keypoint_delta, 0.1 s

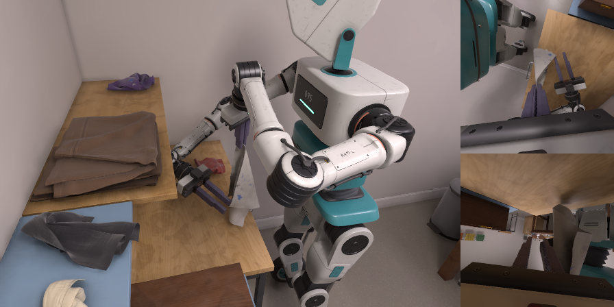R 4 688 721, 77 31 -55, 58 0 81, 29. L 46 479 784, -1 95 33, -77 20 -61, 2. Base. Camera 1575, 1 55 83, 100 -3 0

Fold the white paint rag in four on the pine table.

R502500503503500505495500494 L500500500497501497503499503 B500500500
